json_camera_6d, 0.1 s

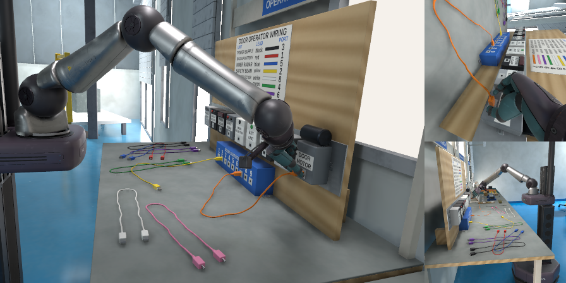R 215 75 799, 66 66 36, -30 -21 93, 17, tips 15 25 125, 16 69 125, 7 43 70, -10 40 61, -22 39 56. Base. Camera 392, 6 -98 -21
{"arm": {"position": [0.215, 0.075, 0.799], "rotation": [-0.687, 0.725, -0.058, -0.302, -0.212, 0.929], "gripper": 0.017, "thumb": [0.015, 0.025, 0.125], "index": [0.016, 0.069, 0.125], "middle": [0.007, 0.043, 0.070], "ring": [-0.010, 0.040, 0.061], "little": [-0.022, 0.039, 0.056]}, "base": [0.000, 0.000, 0.000]}

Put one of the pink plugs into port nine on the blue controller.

{"arm": {"position": [0.192, 0.065, 0.783], "rotation": [-0.700, 0.714, -0.015, -0.238, -0.213, 0.948], "gripper": 0.015, "thumb": [0.015, 0.025, 0.125], "index": [0.016, 0.068, 0.125], "middle": [0.006, 0.043, 0.074], "ring": [-0.010, 0.040, 0.063], "little": [-0.021, 0.039, 0.058]}, "base": [0.000, 0.000, 0.000]}
